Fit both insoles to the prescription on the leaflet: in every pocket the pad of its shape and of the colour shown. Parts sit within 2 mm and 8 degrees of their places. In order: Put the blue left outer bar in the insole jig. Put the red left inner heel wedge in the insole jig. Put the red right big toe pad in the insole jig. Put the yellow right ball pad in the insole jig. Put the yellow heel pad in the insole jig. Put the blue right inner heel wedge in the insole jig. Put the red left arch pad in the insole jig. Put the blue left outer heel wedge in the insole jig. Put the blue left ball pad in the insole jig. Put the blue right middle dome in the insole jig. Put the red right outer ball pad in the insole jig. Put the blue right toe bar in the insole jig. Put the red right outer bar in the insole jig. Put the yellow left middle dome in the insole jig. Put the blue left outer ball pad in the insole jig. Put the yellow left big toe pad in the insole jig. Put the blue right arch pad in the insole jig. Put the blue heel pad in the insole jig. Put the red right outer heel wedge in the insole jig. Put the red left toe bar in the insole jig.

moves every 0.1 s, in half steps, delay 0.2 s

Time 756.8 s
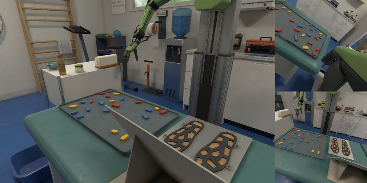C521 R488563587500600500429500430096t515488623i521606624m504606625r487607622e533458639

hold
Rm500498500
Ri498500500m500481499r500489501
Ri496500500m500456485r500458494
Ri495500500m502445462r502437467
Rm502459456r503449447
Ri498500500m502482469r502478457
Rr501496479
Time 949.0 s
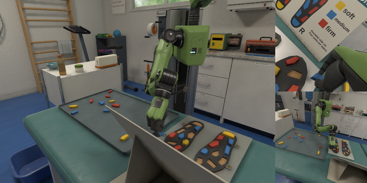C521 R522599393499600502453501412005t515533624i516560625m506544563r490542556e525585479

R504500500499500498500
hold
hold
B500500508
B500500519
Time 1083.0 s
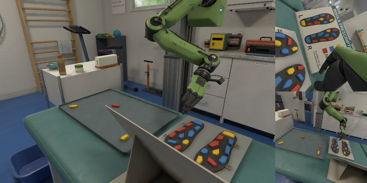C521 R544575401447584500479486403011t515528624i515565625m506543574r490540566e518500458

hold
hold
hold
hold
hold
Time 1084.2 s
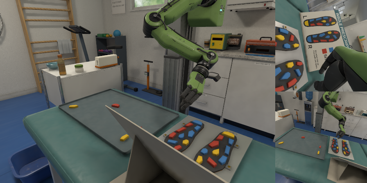C521 R542575406444583500482488402011t515528624i515565625m506544574r490540566e517498458

R454502585504508503500
R462502571504508503500
R473502552504506503500
R487502527503504501500
R496502509
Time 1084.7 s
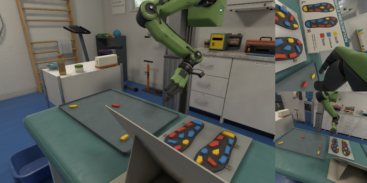C521 R531575426442581506476490404011t515528624i515565625m506544574r490540566e511488460

hold
hold
R521508480513478498500
R543516462523454497500
R551520456525446496500
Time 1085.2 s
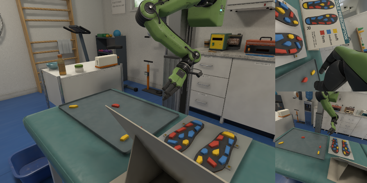C521 R532576426442581506481494402011t515528624i515565625m506544574r490540566e511487460

R552522457523446497500
R550522461521446496500
R549522464520444494500
R547522465518442495500
R548520466515442494500
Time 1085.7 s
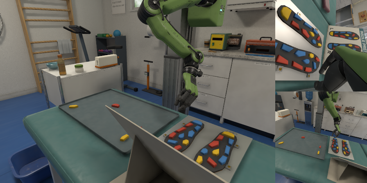C521 R546582414444583494533515407011t515528624i515565625m506544574r490540566e514484453

R546516467512444494500
R543512469510444493500
R542510472508442494500
R539508475505444493500
R536506477503446489500
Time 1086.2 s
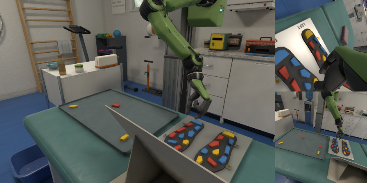C521 R558586405457587476577522440011t515528624i515565625m506544574r490540566e516482449

R533502481502446490500
R528496485499446489500
R527492486498446487500
R523488488496448488500
R520486492495448487500
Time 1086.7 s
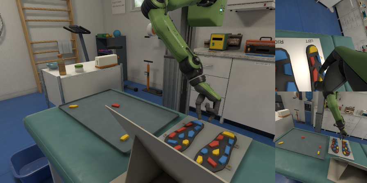C521 R567586399482590460598514488011t515528624i515565625m506544574r490540566e518480447

R519482493494448485500
R515476494492450484500
R513470498490452485500
R507468501490454485500
R504470503492462484500
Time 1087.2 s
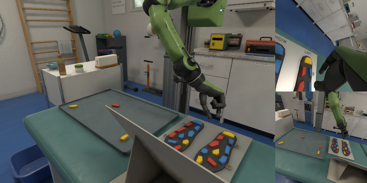C521 R573580397516586453594502535011t515528624i515565625m506544574r490540566e520478443

R504476503494470488500
R504486503
R501496502499496498500
hold
hold
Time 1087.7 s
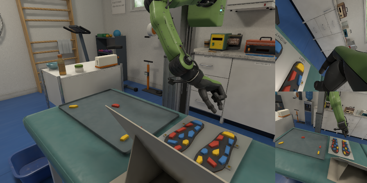C521 R575575397534582454583496555011t515528624i515565625m506544574r490540566e521477442

hold
hold
hold
hold
hold
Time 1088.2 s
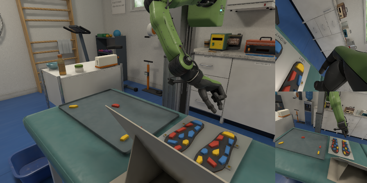C521 R575575397534582454583496555011t515528624i515565625m506544574r490540566e520477442

hold
hold
hold
hold
hold
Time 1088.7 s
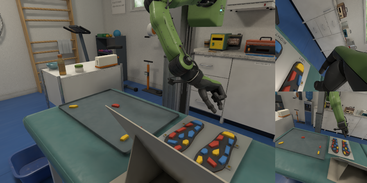C521 R575575397534582454583496555011t515528624i515565625m506544574r490540566e520477442

done
